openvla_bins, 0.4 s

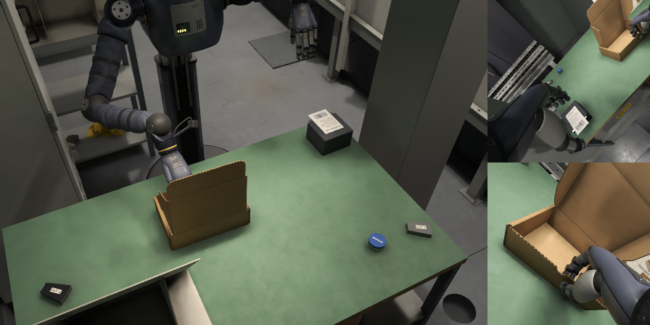R -180 87 1443, 2 73 69, 51 58 -63, 7, tips 16 35 123, 21 57 125, 6 55 123, -13 54 121, -27 53 108. L 173 -375 1522, 0 70 72, -19 -70 69, 79, tips 15 0 124, 21 -93 125, 4 -94 125, -13 -94 121, -28 -95 107. Base. Camera 1150, 0 -70 -71

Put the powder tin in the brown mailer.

128 128 128 128 128 128 70 127 124 129 128 129 128 127 133 129 128 136 128 129 137 129 128 128 128 128 128 128 210 128 128 128 128 128 128 128 128 128 128 128 128 128 128 128 128 128 128
